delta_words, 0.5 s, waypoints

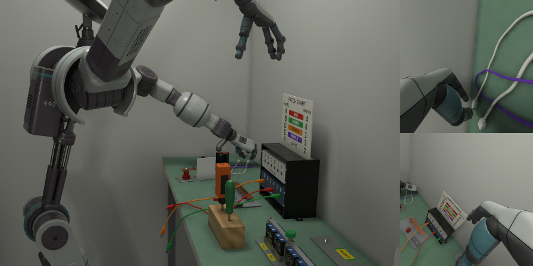R 182 14 1364, 0 100 0, 86 0 51, 119, tips 21 -14 152, 30 130 154, 6 130 155. L 259 552 2170, 19 69 69, -96 0 27, 7, tips 21 -38 153, 23 -78 155, 9 -54 92. Base. Camera 1470, 0 19 98, 100 -2 0

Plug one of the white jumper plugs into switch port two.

R right 0 L right 3 down 11 near 1 ccw 3 tipright 2 open 4t501503501i500497500m500500500
